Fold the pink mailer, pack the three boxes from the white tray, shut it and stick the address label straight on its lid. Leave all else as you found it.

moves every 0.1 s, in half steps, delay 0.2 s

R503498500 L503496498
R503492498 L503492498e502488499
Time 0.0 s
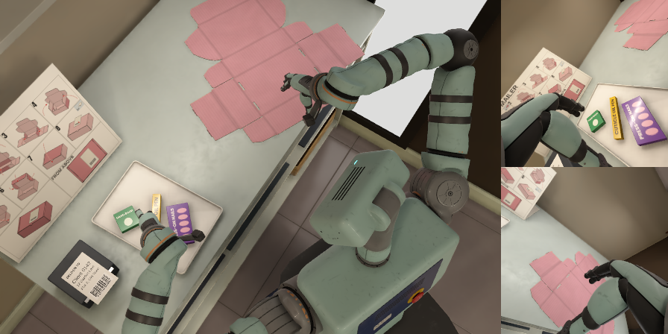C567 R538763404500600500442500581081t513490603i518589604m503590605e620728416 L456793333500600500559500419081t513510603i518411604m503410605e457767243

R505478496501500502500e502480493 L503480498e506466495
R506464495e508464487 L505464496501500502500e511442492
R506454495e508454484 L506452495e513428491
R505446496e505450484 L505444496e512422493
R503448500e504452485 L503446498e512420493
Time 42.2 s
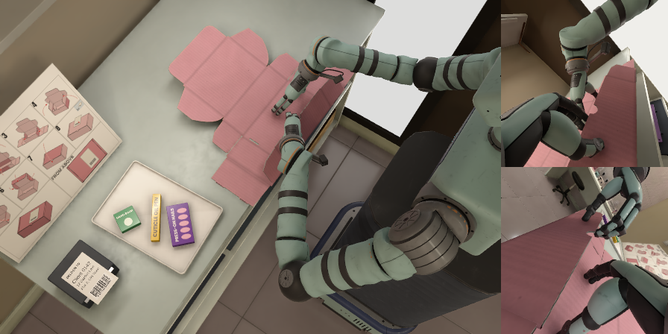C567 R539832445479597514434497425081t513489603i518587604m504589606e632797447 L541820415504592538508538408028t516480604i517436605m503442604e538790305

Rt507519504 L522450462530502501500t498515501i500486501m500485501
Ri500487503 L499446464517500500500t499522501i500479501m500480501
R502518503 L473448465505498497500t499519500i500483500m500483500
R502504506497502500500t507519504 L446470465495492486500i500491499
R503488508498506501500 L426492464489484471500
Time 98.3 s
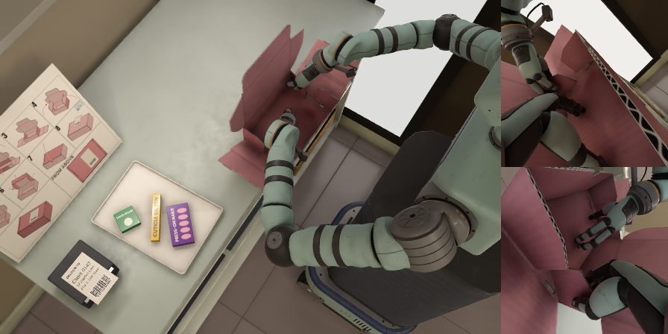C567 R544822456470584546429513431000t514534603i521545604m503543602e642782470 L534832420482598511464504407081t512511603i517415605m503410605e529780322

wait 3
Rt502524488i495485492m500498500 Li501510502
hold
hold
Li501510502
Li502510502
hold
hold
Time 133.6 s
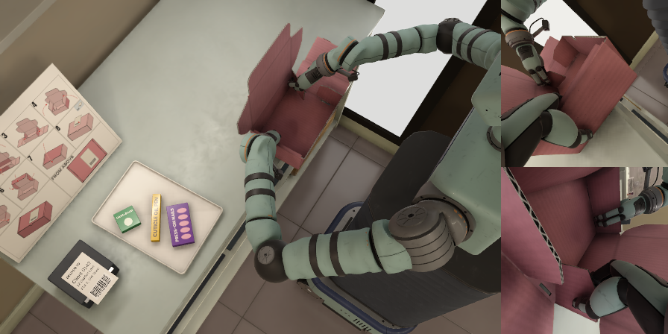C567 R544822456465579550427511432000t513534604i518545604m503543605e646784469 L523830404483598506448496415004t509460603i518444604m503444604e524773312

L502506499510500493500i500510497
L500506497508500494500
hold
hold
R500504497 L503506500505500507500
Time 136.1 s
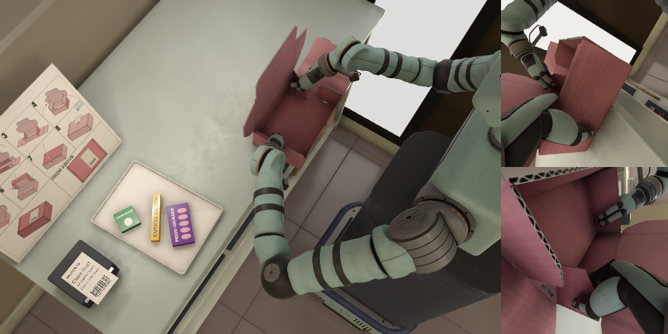C567 R545822456465579550427511432000t513534603i518545604m503543604e646801448 L523829404469593521448502415004t513460603i519443604m505443605e527777305

hold
R500508500498498497500 Lm499508497
R506504505493490490500 L502518503504502512500t502488495i499505499m499504499
R511498509490482485500t501517492i499486492 L502516503503502510500t500501500i500499500m501500500
R507498507495482489500t500506498i499495498m500499500 L501514502503500508500m501499500
R503500505500488493500t500499500i501500500m500499500 L503510500502500506500t500501500i500498500m500498500
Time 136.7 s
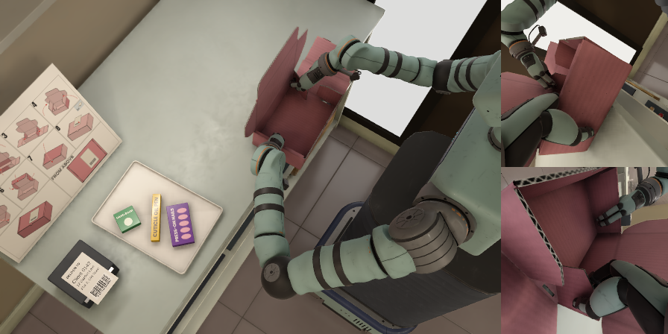C567 R547822456466582547431512429000t513534603i518545604m503544605e645799450 L523829404469593521448502415005t513461603i518443605m504443605e527777305

R502498503502492496500t500498500i502501500m500500499 L503506498501500504500t500501500i500498500m500497500
R503498500503492498500t500500499i501499500 L502498496t499502500i500496500m500496500
R505494497t500500499i501500500 L505478494t499516500i500490501m500491500
R507486493t500497500i500504500m500504500 L508454494501500504500t499521500i500490501m499492500
R519460479500498500500t500489501i500513501m500510500 L508434497497500500500i499494500m499496500
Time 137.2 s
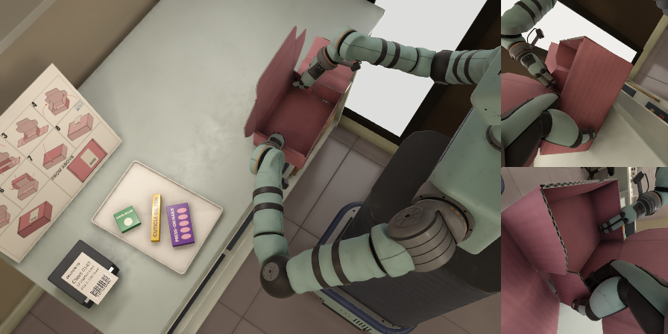C567 R547822457466583544438515423001t513532604i518546604m503545604e645798453 L523829404470593521448502415011t513463604i519440605m505440605e527777304

R530436466499498498500t500483501i500518501m500519501 L506428498493500490500t500508500i499500500m499501500
R530432484490502497500t500481501i500520501m500520501 L503434500484498474500t500508501i499496500m499497500
R527442517479504495500t500482500i500519500m501519500e502478530 L505448507478496462500t501507501i500496500
R537454572457506489500t500484500i500516500m501516500e514464547 L537470528488490459500i500498500m500498500
R552462615439508487500i500508500e526450560 L569494549505480465500i500502500m500501500
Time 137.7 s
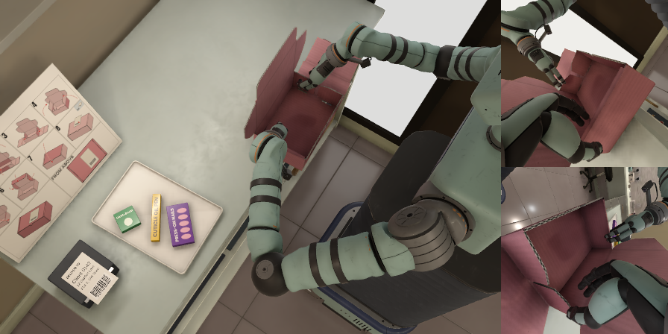C567 R552811453467584542439514422034t513516604i518564605m503563605e646796456 L525814403478596515449501414039t512484604i518431605m504433605e522767305

R565472626447506494500m500505500e539456551 L570512551507472475500i500503500e519544531
R575488616464500501500e543470536 L552530542500468483500i500503500e522546531
R576506600483494504500e538480522 L522560538491470491500
R566522586495492503500 L499582537489472498500
R546548561498494501500 L493572525493482500500
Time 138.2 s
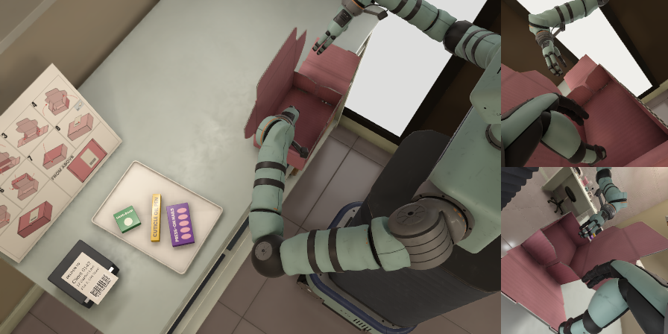C567 R567803479473596504436486424065t513500604i518578606m504578605e655786469 L539814414504599510469511406045t513489605i518431605m503432605e523772315

R527566537498496501500 L496550508
R510564515496498505500 L499534498
R501554494493500507500 L499528496
R500530490495500503500 L501520494
L501524494498500501500
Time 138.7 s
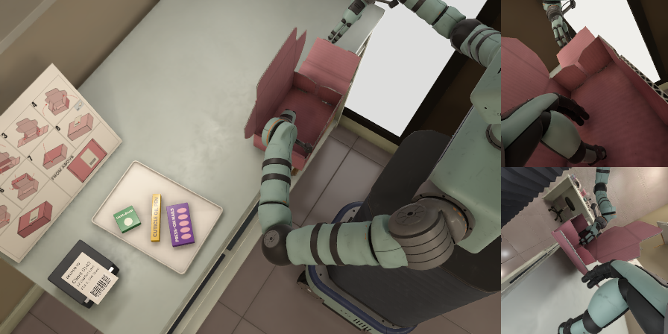C567 R578818494468595497441478422065t513500604i518578606m503578605e658787467 L538831419505600505482506402045t513490605i518432605m503432605e529780322

R497500500
L499524496
hold
hold
hold
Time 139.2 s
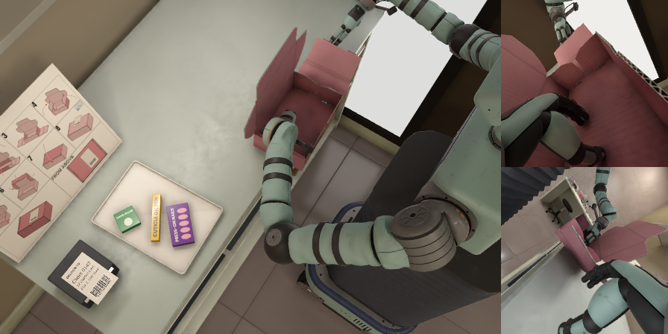C567 R578821493467594496441476423065t513500604i518578606m503578605e657788467 L539831419504600503482503402045t513490604i518432605m503432605e529779324

hold
R499494498
hold
R499496498
hold
hold
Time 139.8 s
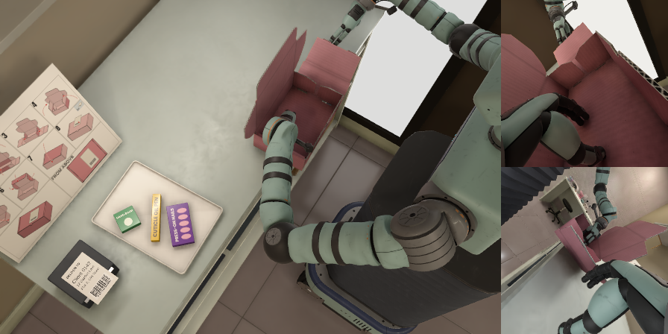C567 R578820493467594496441476423065t513500604i518578606m503578605e657788467 L538832419503600502482503402045t513489604i518432605m503432605e529779324

R495500489488500511500
R488500476476500522500
R482480468473500521500
R477456465477500516500
R474448457485500510500
R472448454490500507500
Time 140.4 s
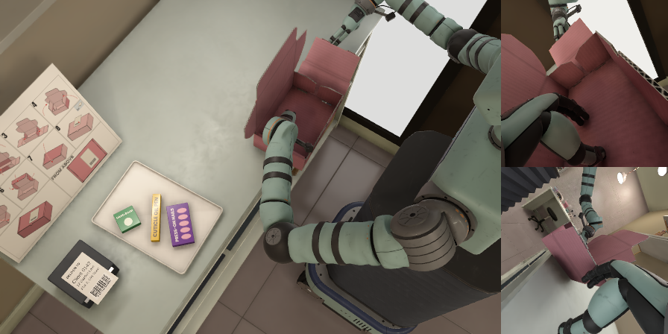C567 R574816486454587480446455429065t513500604i518578606m503578605e656790464 L539832419503600502482503402045t513490604i518432605m503432605e529779324

R470454450
R467462447
R467478443500498500500e484516482
R464492439500498497500
R463502441502496496500
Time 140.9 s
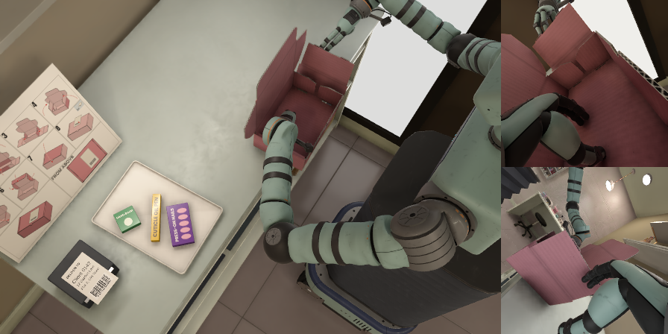C567 R566806472452584476448451430065t513500604i518578606m503578605e655793461 L539832419503600502482503402045t513489604i518432605m503432605e529779324

R466506446502496496500
R473508455500496497500 Lt501501502
R481510462
R482512468500496500500i500501500
R484516470503494500500
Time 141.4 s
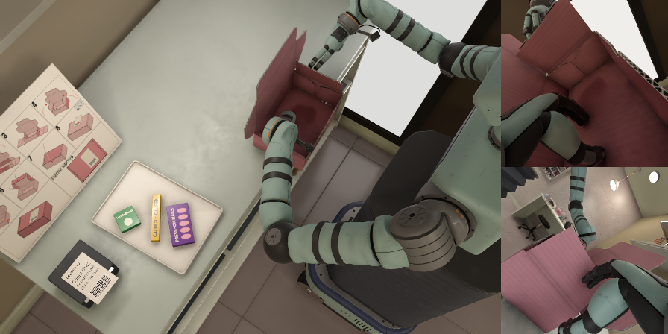C567 R559807460455586476449453428065t513500604i518577606m503578605e651796458 L539831419504600502482503402045t513489605i518432605m503432605e529779324

R481520469506492498500 Lt501501500
R480524472510492497500t500503500i501500499m500497500 Lt501500500
R480530475515492497500t500509500i501494499m500492500
R483536480520492493500t500512500i500489500m500488500 Lt501500500
R491542487528496485500t500512500i500487500m500488500e484500494
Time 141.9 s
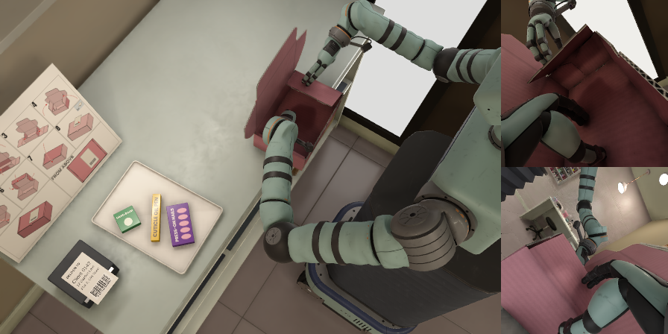C567 R555813453457587477453457423061t513502604i517575605m503576605e647797454 L539831420503600502482503402045t513490605i518432605m503432605e529779324

R497542495537500476500t500511500i500487500m500488500e486496500 Lt501501500
R499540506538500471500t500510500i500502500m500488500e483488510
R502538513534500471500t500498500i500502500m500491500
R502536513529500475500t500502499i500497499m500501499
R500532510524500478500t500502499i500493499m500504500
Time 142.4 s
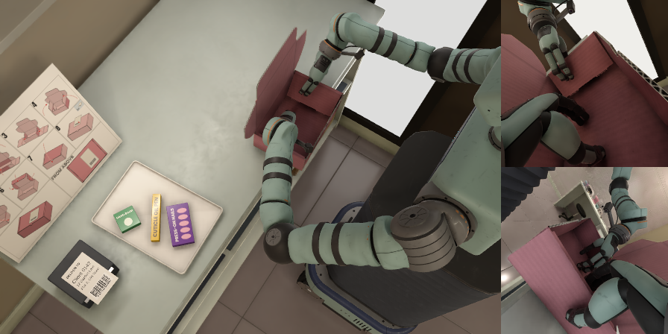C567 R554825452477597506450494414031t513518605i517566605m503556605e642796455 L538831419503600502482503402044t513489604i518432605m503432605e529779324

R500524510514500485500t501505499i500494499 Lt501502501
Rt501504499i500495499m500498500 Lt501503501
Ri500495500
Rt500502500i500496500 Lt501505501
hold
Lt501506501
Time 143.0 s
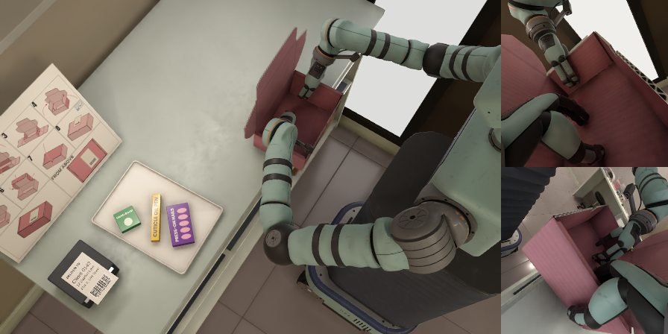C567 R554828453487598516450508413027t513521603i517562604m503561604e638794456 L538831419504600503482504402043t513487604i518432605m503432605e529779324

hold
hold
Lt501507501
hold
hold
hold
Lt501507501
Lt501508501
Lt501508500
hold
Lt501508500
hold
Lt501508501
hold
hold
Lt502508501
hold
hold
hold
Lt502509500
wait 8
Lt502508501
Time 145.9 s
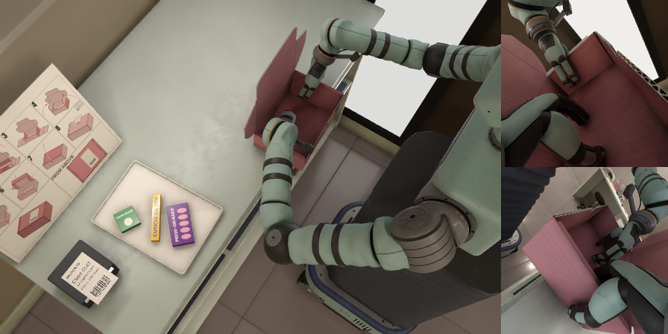C567 R554828453487598516451508413027t513522603i517562604m503561604e639794456 L538831419504600503482504402044t513489604i518432605m503432605e529779324

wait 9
Lt503508501
hold
hold
hold
hold
Lt502509501
R503512510497500500500
R504512512491500501500
R504512512486502505500
R504512512486502505500t500501500i500494500
R504512512488500504500t500502500
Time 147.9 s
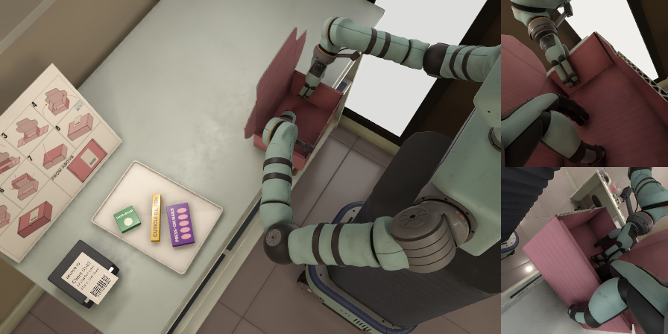C567 R554828453485598511451502413027t513522603i517562604m503562604e639794456 L538831419504600503482504402044t513489605i518432605m503432605e529779324

R504510512490500503500t500503499i500493499m501497500 Lt503509500
Rt500504499i500491499m501496500
Rt500504499 Lt502510500
Rt500504499i500490499m500495500
Ri500490498 Lt502510500
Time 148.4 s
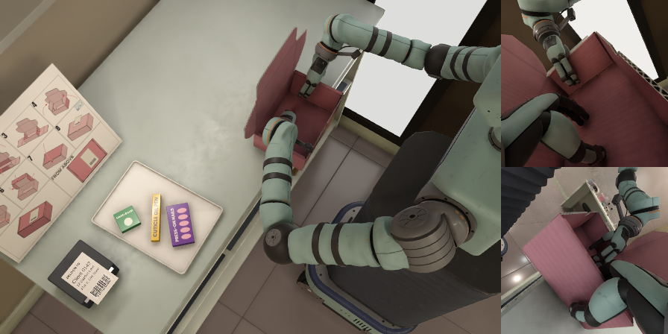C567 R554829454481598502451492413023t514527603i518562605m504562604e640795455 L538831419504600503482503402045t513489605i518432605m503432605e529779324

Rt500504499i500489498
R503508508498502501500t501505499m500494499
R503506508494502502500t501506498i499488498
R504502509492500503500t501507498m500494499 Lt502510500
R504500509492500503500t501508497i500487497
R503498508491502504500i500486496m500493498
R503494508492502506500t501508497i500485496m500492498
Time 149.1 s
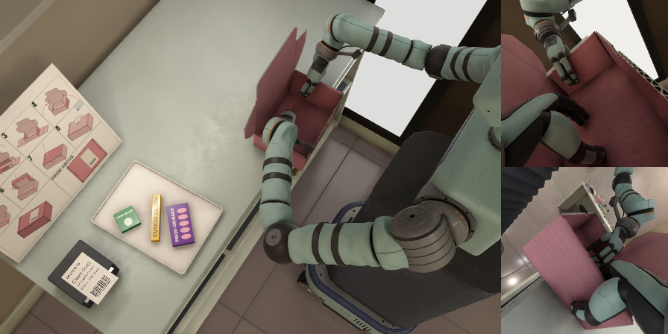C567 R554828454479598498451488414021t514528602i517562605m503562604e641795455 L538831419504600503482503402045t513489604i518432605m503432605e529779324

R503494508492500506500t501509497i499485496m500491498 Lt501509500
R502492506t501514495i499480495m500487497
R502492506497500502500t501515494i499479494m500486496 Lt501508500
Rt502517493i499480494m501487496
R501492504498502501500t502519492i499482494m501489497
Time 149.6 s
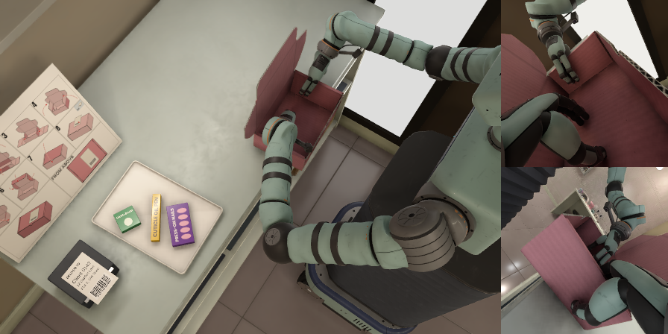C567 R554828454475597492452480415016t514529602i518558605m503558605e641796455 L538832420504600503482503402046t513490604i518432605m503432605e529779324

Ri500484494m500490497 Lt501507501
Rt502518492i500485495 Lt501506501
Rt502518492m500492498
R499492498504500502500t502519491i499486495m501491497 Lt501505501
R500496497513502508500t502520491i499485495m501490497
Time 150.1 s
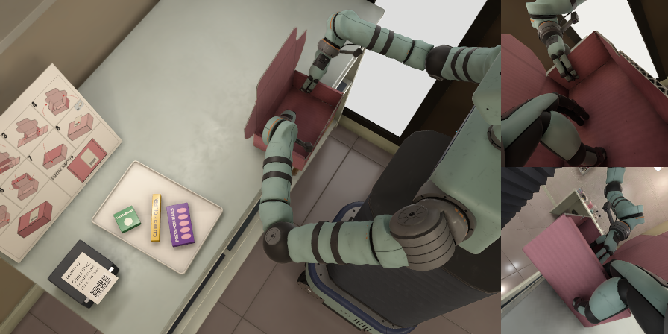C567 R555828455475596491451479415004t514533602i518549604m503551604e642796455 L538832420504600502482503402046t513491604i518432605m503432605e529779324

R500500497519502513500t502521490 Lt500505501
R502504496526504516500i498485494m500490496
R502508496529504516500t501515494i498489496m500492497e527526469 Lt500505500
R503512498529502516500t501516493i498488495e524526465 Lt501505500
R502514499526502516500t502519491i498486494m500491495 Lt501505500
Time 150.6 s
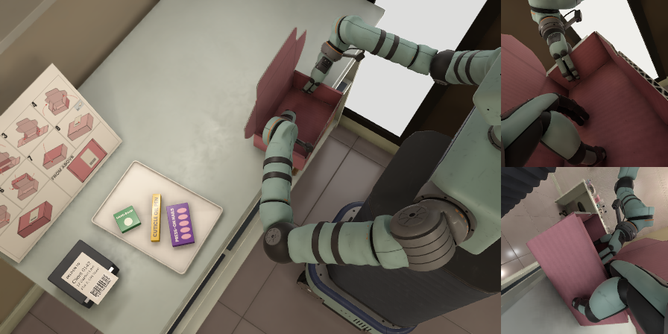C567 R555828454466594505451487414004t514533602i519549605m504550605e646799452 L539831420503600503482503402045t513490604i518432605m503432605e529779324

R500514500521502512500t503522489i498485493m500489495 Lt501505501
R501514502515502507500i499485494m500490495
R500514503
Lt502505501
hold
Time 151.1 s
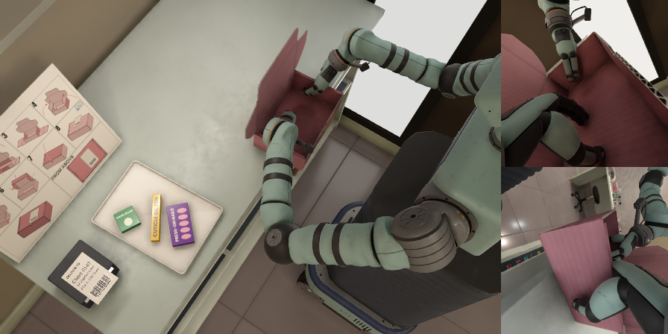C567 R555829454455586525450499413004t513533602i516549604m503549605e651803445 L539832419503600503482503402044t512489604i518432605m503432605e529779324

hold
R498516504 L499514496
R498520504 L499504496
R500522503t503521490i500483493 L499492498t503506501
L499480498
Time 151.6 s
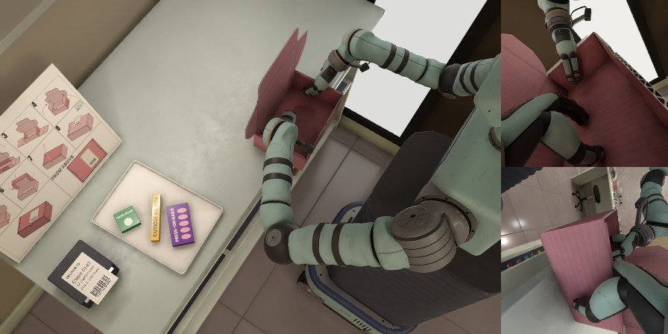C567 R555829454455586525450499413003t512533602i517548605m503549605e651803445 L539831419504600503482503402044t512488604i518432605m503432605e529779323

R498512501 L498476501t500500499
R498502501 L500480503t498497500
R500500503501504502500 L495488506502504499500t498497500
R501500502501510502500 L490494510500510500500t499498500
R503500500501514502500 L490496510500514500500
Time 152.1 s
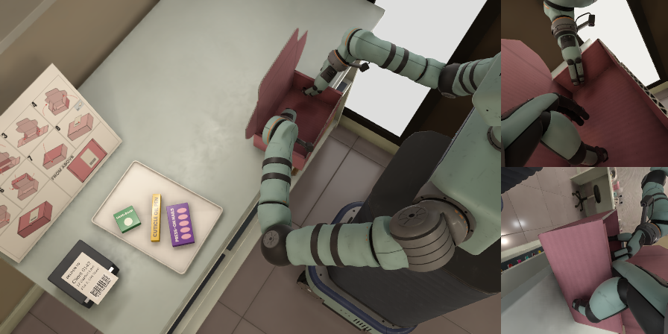C567 R554829454456586525449499414004t512532603i517548605m503549605e652803445 L538827419504600504480505402047t513491605i518432605m503432605e527778323

R504500502500514500500 L490496510500514500500
R504500502500508500500 L495496506
Rt503520491i499486494m501492496 L500498503
Rt503515494i500490496m501493497
Rt503518492i500488495
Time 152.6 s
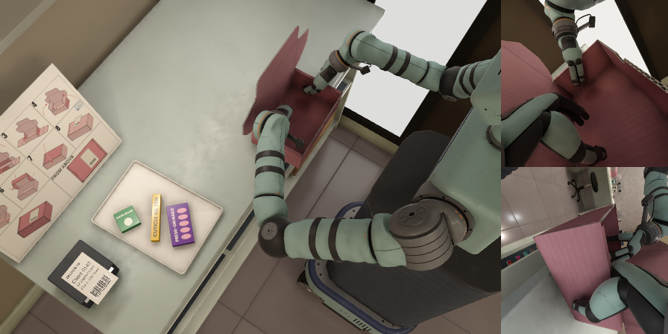C567 R555829455458586529442499419004t512532603i517547604m503549605e653804444 L535827422505600504472505404046t513490605i518432605m503432605e527776326

Rt503521490i500486494m500492496
Rt504523489i499485493m500491496
L502498496
L503498493
Rm500491495
hold
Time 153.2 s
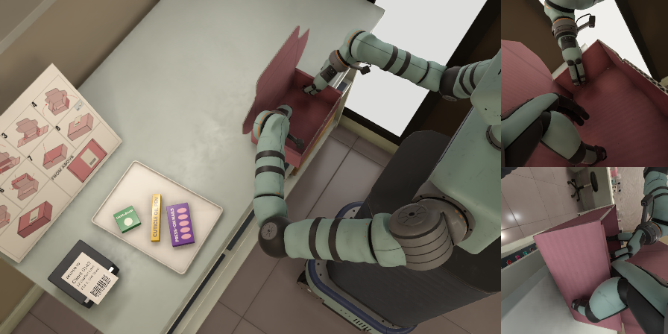C567 R555828455458586529442499419004t513531603i521547604m504549605e653804444 L535827421505600504472505404046t513490605i518432605m503432605e527776326

hold
B501502500
B504509500
R500502497 B508521501
B513534501
Rt503524488 L490502490502500499500 B518545501
